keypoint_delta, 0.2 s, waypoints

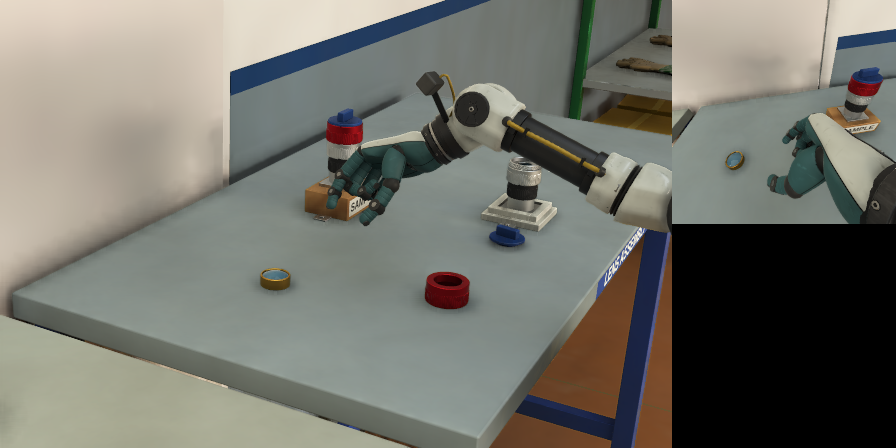R 41 494 1329, -52 75 -42, -62 1 78, 35, tips 15 12 124, 15 81 125, 6 43 74, -10 40 66, -21 39 60. Base. Camera 575, 2 36 93, 100 -4 0

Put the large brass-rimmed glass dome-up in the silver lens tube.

R452524475508487480493486479t500500500i499500500m500500500l500500499 B500500500
